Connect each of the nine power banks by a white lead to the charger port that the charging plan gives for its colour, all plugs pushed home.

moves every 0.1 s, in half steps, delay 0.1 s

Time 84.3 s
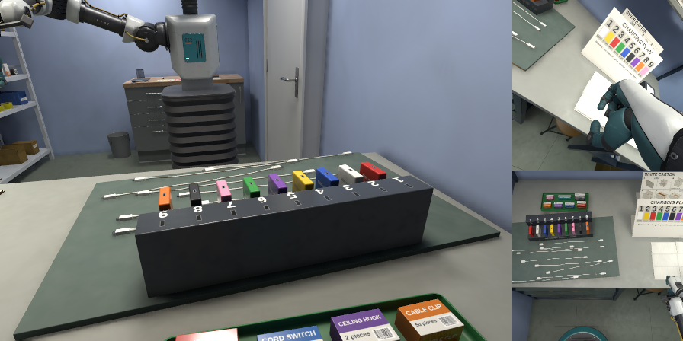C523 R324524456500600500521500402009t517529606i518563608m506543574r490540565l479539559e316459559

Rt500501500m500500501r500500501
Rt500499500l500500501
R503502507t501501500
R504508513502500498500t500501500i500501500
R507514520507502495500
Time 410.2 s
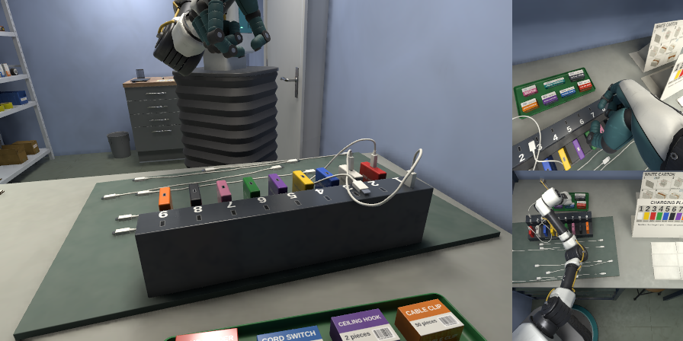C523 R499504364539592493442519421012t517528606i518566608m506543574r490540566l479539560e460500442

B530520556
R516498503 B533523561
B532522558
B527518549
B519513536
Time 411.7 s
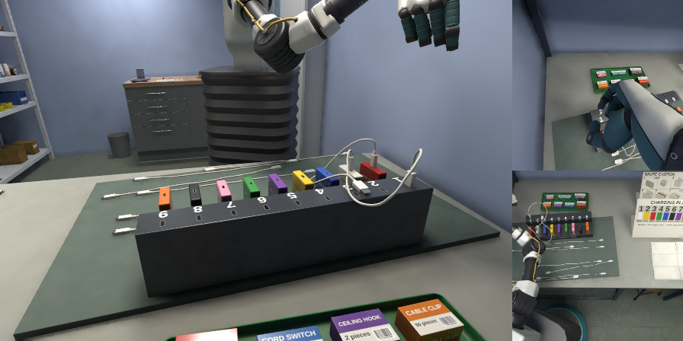C523 R573504380539592503464519409012t517528606i518566608m506543574r490540566l479539560e510500445

hold
hold
R501502504e498506500
R499516504e498518498
R499534504e498536498
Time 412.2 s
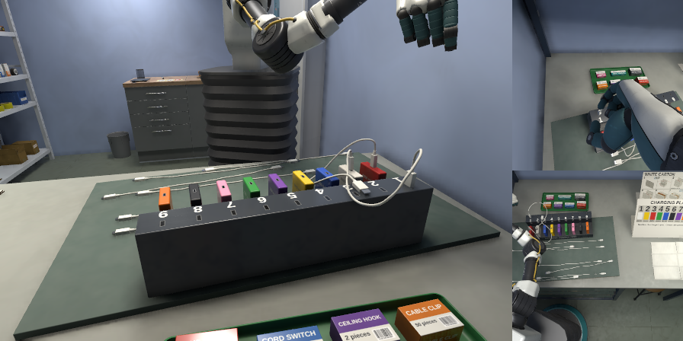C523 R572505380539592503464518409012t517528606i518566608m506543574r490540566l479539560e510502445

R498548502e494548497
R500556502e493552497
R500550502e493548497
R499542504e495544495
R497536504e497542493
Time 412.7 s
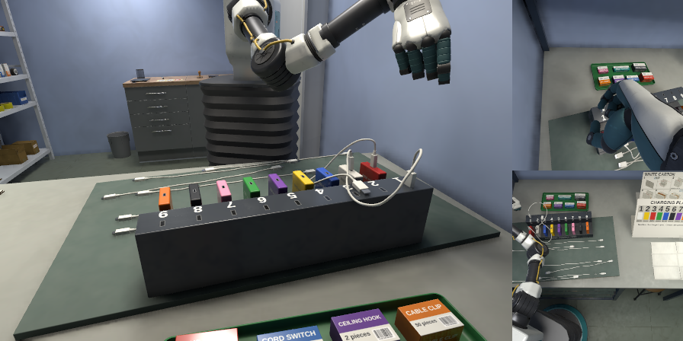C523 R572518380539592503464519409012t517528606i518566608m506543574r490540566l479539560e509514444

R497540504e495544493
R499540504e495544493
R499534504e497540493
R498516502e500528492
hold
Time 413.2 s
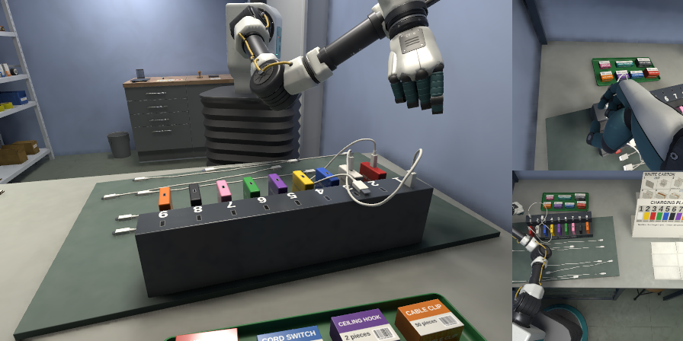C523 R572529380539592503464519409012t517528606i518566608m506543574r490540566l479539560e508525443

R497492504
hold
hold
hold
R488500486500510500500
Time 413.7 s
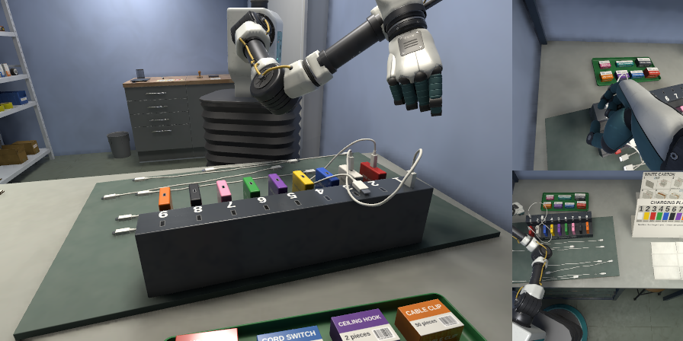C523 R572528380539592503464518409012t517528606i518566608m506543574r490540566l479539560e508525442

R478498467502520502500
R462498452501532504500
R455502447503538505500
R443506445503544507500
R439508448504546511500
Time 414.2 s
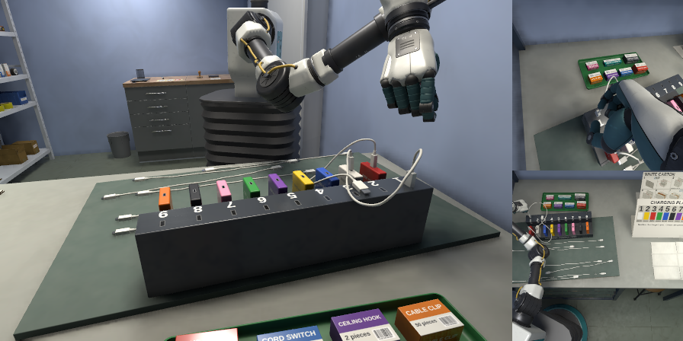C523 R564529369537593496444519420012t517528606i518566608m506543574r490540566l479539560e514522443

R434512459505548515500
R436516470507548518500
R438516484510544520500
R440516495512542525500
R443516510513538529500
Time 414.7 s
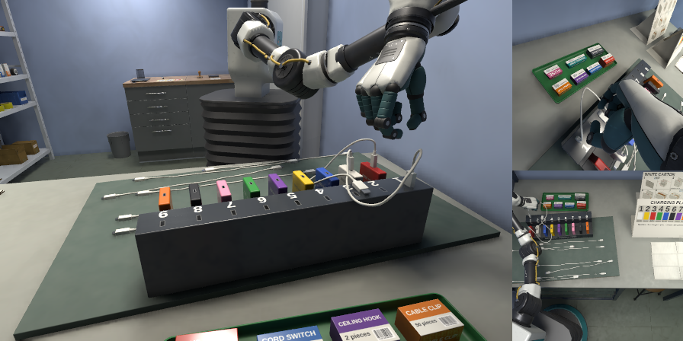C523 R548533360521598492415514450012t517528606i518566608m506543574r490540566l479539560e525513443

R453520522513534531500
R464528528512530525500
R474538528509524516500
R483540523505518507500
R491536517504512503500
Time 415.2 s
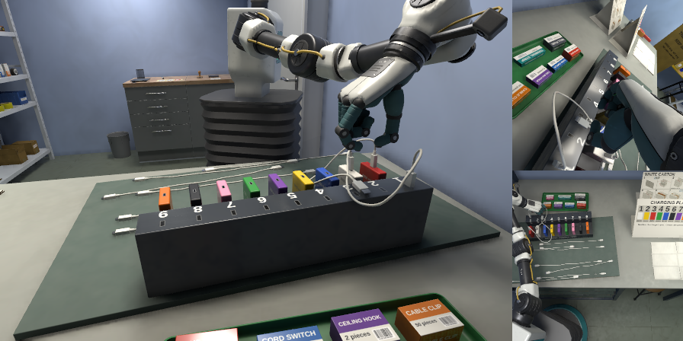C523 R538541364500600499403500474012t517528606i518566608m506543574r490540566l479539560e531509445

R494520511
hold
hold
hold
hold
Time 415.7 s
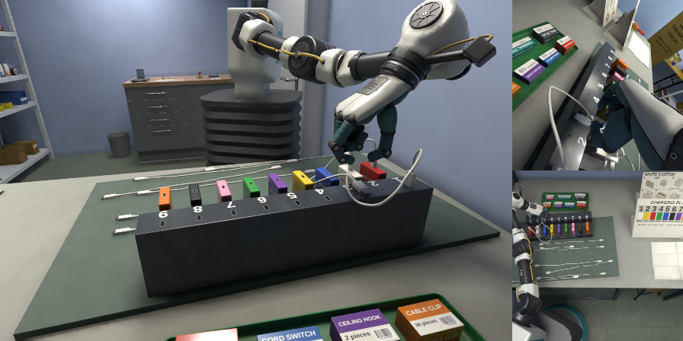C523 R538545366499600500402500478012t517528606i518566608m506543574r490540566l479539560e531509445

hold
R497496507
R496496509
hold
hold
hold
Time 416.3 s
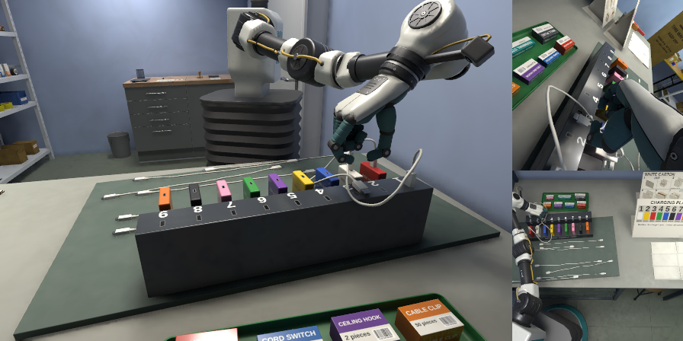C523 R538545366499600500402499478012t517528606i518566608m506543574r490540566l479539560e531510445

R497498506496500497500
R497500506491500496500
R497504506486500497500
R497506506480500496500
R497508506475500493500
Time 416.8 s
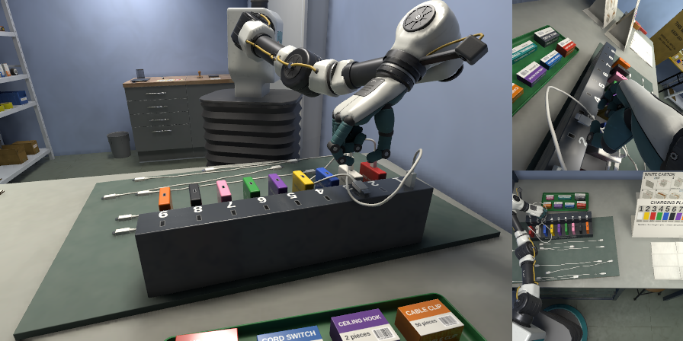C523 R538547366502600491402500478012t517528606i518566608m506543574r490540566l479539560e525519445

R497512507469500492500
R499514508465500491500
R499516508465500489500
R501516506465498489500
R501518506467498492500
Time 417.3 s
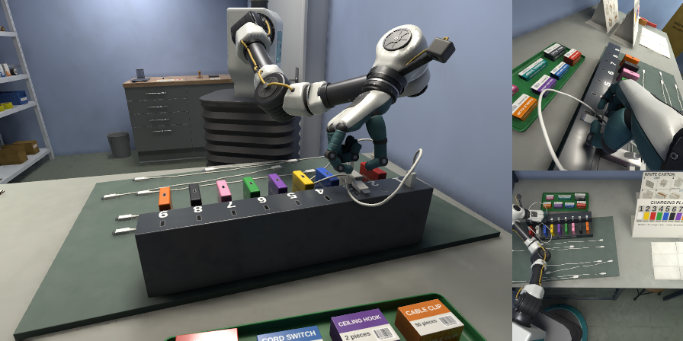C523 R538551366509592463403500478012t517528606i518566608m506543574r490540566l479539560e507532446

R501520506479500494500
R499520504491500496500
R506516503
R513510507
R517504507
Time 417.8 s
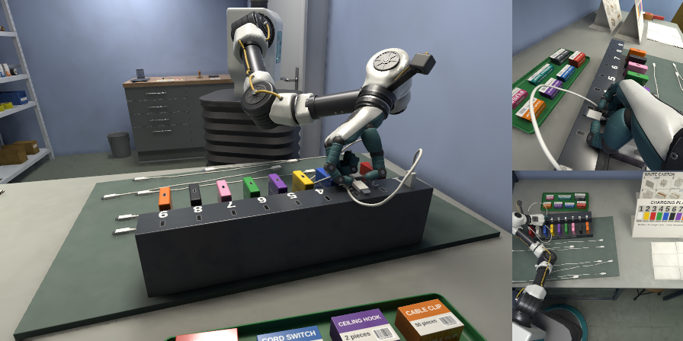C523 R540556366511588454403501477012t517528606i518566608m506543574r490540566l479539560e503536448

R517500507
R513496507
R511496506
hold
hold
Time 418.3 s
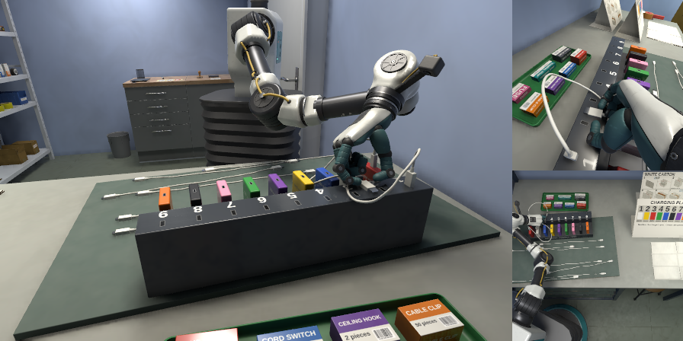C523 R543556367511588454403501477012t517528606i518566608m506543574r490540566l479539560e507537449

hold
Ri500499499
hold
R500496502
hold
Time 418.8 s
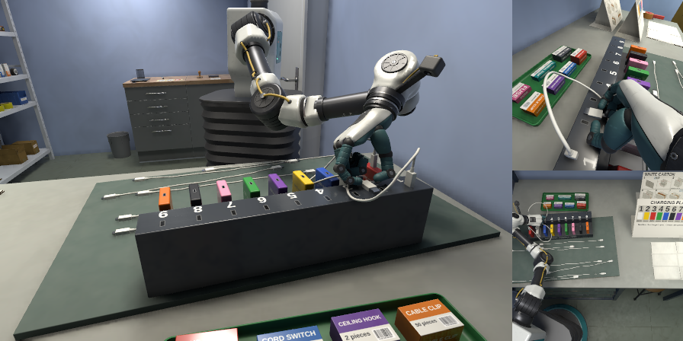C523 R543556367511588454403501477011t517528606i518566607m506543574r490540566l479539560e507537449

R500496502
hold
hold
hold
R494498501500492500500
R492500500500484502500
